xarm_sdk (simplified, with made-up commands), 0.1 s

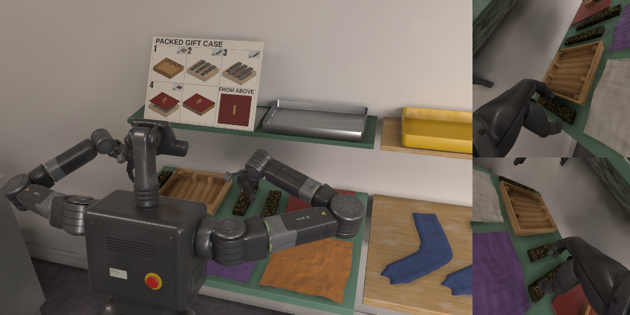R 468 -148 886, 10 -3 -99, 78 62 7, 59, tips 15 10 124, 24 84 126, 6 84 125, -10 40 66, -21 39 60. L 488 275 887, 11 3 -99, -79 61 -7, 54, tips 15 -13 124, 24 -82 126, 6 -82 125, -10 -40 66, -22 -39 60. Base. Camera -766 -547 1788, 82 29 -50, 31 -95 -5
right.set_servo_cartesian([468.1, -148.2, 885.6, 176.2, 4.9, 128.1])
right.set_gripper_position(523)
right.move_thumb(15.1, 9.9, 124.4)
right.move_index(23.8, 83.6, 125.6)
right.move_middle(6.4, 84.3, 125.3)
right.move_ring(-9.6, 40.4, 66.4)
right.move_little(-21.2, 39.2, 59.8)
left.set_servo_cartesian([488.3, 275.3, 886.6, -176.1, 4.9, -127.5])
left.set_gripper_position(482)
left.move_thumb(15.3, -12.6, 124.3)
left.move_index(23.5, -81.9, 125.6)
left.move_middle(5.9, -82.1, 125.1)
left.move_ring(-10.3, -39.9, 66.3)
left.move_little(-21.6, -39.2, 59.7)
base.move(0.0, 0.0, 0.0)

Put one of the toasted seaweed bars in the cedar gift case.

right.set_servo_cartesian([476.0, -142.8, 869.4, 175.7, 6.2, 136.6])
right.set_gripper_position(531)
right.move_thumb(15.3, 9.2, 124.4)
right.move_index(23.8, 83.9, 125.6)
right.move_middle(6.3, 84.7, 125.4)
right.move_ring(-9.7, 40.4, 66.4)
right.move_little(-20.6, 38.8, 59.6)
left.set_servo_cartesian([489.5, 276.7, 872.2, -175.5, 6.2, -135.9])
left.set_gripper_position(484)
left.move_thumb(15.5, -12.1, 124.3)
left.move_index(23.6, -81.5, 125.6)
left.move_middle(5.8, -81.8, 125.3)
left.move_ring(-10.4, -40.4, 66.1)
left.move_little(-20.8, -39.2, 59.9)
